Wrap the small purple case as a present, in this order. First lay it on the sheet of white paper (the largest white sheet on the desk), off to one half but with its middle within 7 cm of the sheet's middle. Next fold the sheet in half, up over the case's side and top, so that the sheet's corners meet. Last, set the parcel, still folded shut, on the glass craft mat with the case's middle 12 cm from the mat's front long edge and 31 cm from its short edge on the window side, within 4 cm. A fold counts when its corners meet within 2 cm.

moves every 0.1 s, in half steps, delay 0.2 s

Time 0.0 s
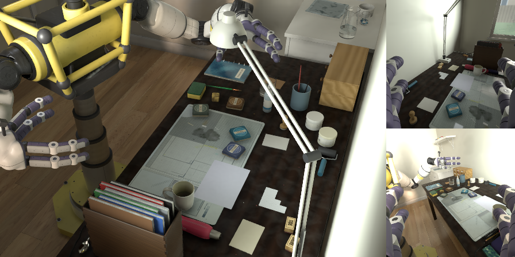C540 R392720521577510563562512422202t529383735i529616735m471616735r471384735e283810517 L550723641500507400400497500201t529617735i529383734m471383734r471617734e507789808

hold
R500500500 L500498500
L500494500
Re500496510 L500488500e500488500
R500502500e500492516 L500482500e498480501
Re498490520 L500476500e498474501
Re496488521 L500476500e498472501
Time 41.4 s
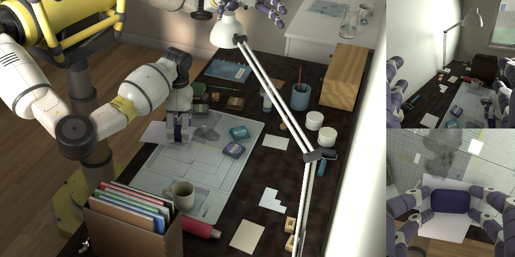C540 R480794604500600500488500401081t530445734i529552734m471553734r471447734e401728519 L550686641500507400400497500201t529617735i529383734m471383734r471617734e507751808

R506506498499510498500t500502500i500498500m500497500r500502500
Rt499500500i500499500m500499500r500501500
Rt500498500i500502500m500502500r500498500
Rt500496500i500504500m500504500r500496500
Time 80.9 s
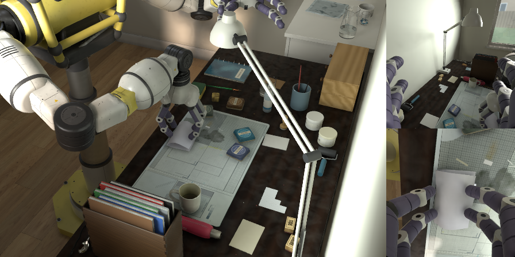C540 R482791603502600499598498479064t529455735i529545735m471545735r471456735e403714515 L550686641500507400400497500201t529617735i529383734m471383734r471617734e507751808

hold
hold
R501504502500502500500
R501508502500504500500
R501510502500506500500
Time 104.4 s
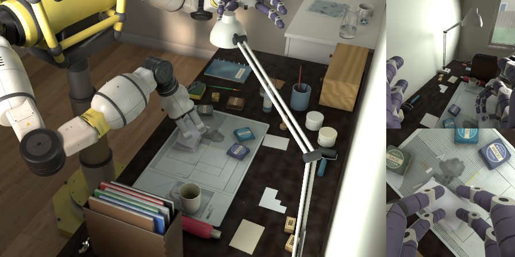C540 R493784594534593516539501408024t529475735i529524735m471524735r471475735e379729501 L550686641500507400400497500201t529617735i529383734m471383734r471617734e507751808

R504512489526500510500
R506512485531500511500e467520490
R506514485531500511500
R505514486533500513500m500501500
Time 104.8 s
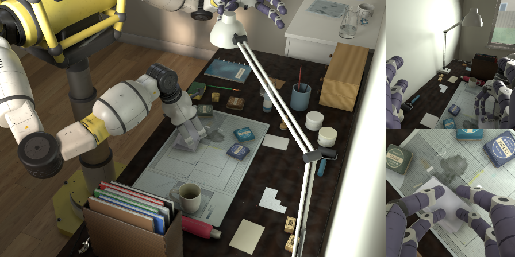C540 R493787593528592528539516409023t529475735i529524735m471524734r471476734e375732501 L550686641500507400400497500201t529617735i529383734m471383734r471617734e507751808

R504514489533500513500
R505514491530502509500
R504512492525502509500
R502508496515500506500
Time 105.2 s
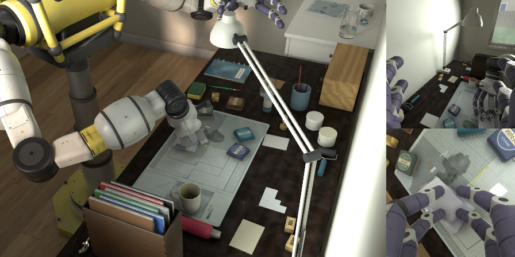C540 R494789591519584550536542417023t529475735i529524735m471524734r471475735e372738501 L550686641500507400400497500201t529617735i529383734m471383734r471617734e507751808

Rm500502501
hold
R498500501499502498500
hold
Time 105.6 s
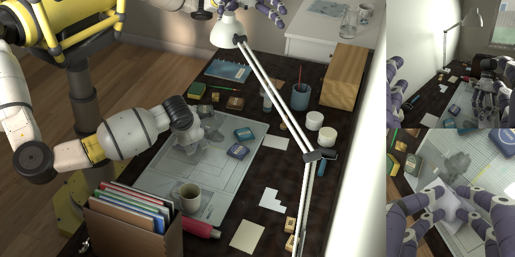C540 R494790591516581556534549420023t529475735i529524735m471524734r471475735e371740502 L550686641500507400400497500201t529617735i529383734m471383734r471617734e507751808

hold
hold
R500498503495500497500t500501500i500499500m500501500
R498496504488500494500t500502499i500496499m500497499r500503499
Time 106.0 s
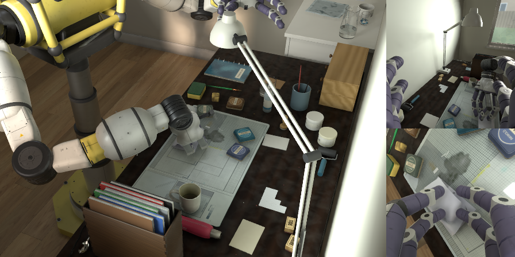C540 R494790591517581556534549419023t529475735i529524735m471525735r471475735e371740502 L550686641500507400400497500201t529617735i529383734m471383734r471617734e507751808

R498494507482500494500t500502499
R498494507482500494500
R498496504484500492500t500501500
R497496502487500493500
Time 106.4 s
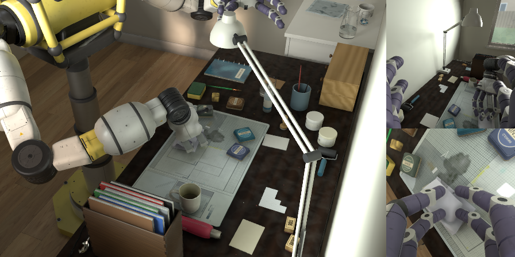C540 R494789592521586547536539415018t529477734i529521734m471522734r471476734e372737501 L550686641500507400400497500201t529617735i529383734m471383734r471617734e507751808

R498498501492500496500
Rm500499500
Rr500502500
Rm500499500
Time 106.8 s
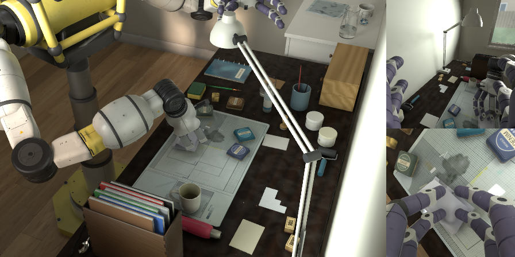C540 R493788592523588542537532413017t529478734i529521734m471522734r471477734e372735500 L550686641500507400400497500201t529617735i529383734m471383734r471617734e507751808

R500500500
R500496500496500498500t500501500i500499500m500499500
R500488500489500496500
R498480501481500492500r500502500
